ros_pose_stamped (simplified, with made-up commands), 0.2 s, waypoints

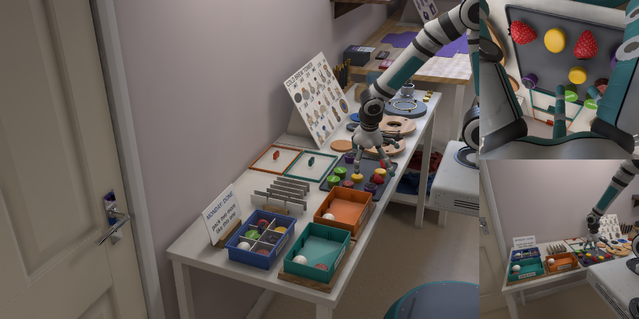R 418 -33 79, 10 -25 -96, 72 69 -11, 123, tips 0 -119 127, 112 -36 129, 38 53 146, -12 22 156, -112 -36 129. Base. Camera -2 1631 988, 43 -77 -47, -89 -46 -6
pose: {position: {x: 0.4180, y: -0.0331, z: 0.0792}, orientation: {x: 0.381, y: 0.914, z: -0.097, w: 0.095}}
gripper: {position: 0.1233}
thumb: {thumb_x: 0.0000, thumb_y: -0.1185, thumb_z: 0.1270}
index: {index_x: 0.1115, index_y: -0.0365, index_z: 0.1292}
middle: {middle_x: 0.0385, middle_y: 0.0529, middle_z: 0.1465}
ring: {ring_x: -0.0123, ring_y: 0.0219, ring_z: 0.1555}
little: {little_x: -0.1118, little_y: -0.0362, little_z: 0.1292}
base: {forward: 0.0000, left: 0.0000, turn_left: 0.000}

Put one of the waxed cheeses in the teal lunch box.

pose: {position: {x: 0.4175, y: -0.0333, z: 0.0727}, orientation: {x: 0.385, y: 0.913, z: -0.097, w: 0.093}}
gripper: {position: 0.1237}
thumb: {thumb_x: 0.0000, thumb_y: -0.1188, thumb_z: 0.1270}
index: {index_x: 0.1117, index_y: -0.0365, index_z: 0.1291}
middle: {middle_x: 0.0385, middle_y: 0.0527, middle_z: 0.1464}
ring: {ring_x: -0.0121, ring_y: 0.0216, ring_z: 0.1553}
little: {little_x: -0.1121, little_y: -0.0361, little_z: 0.1296}
base: {forward: -0.0002, left: 0.0004, turn_left: 0.000}
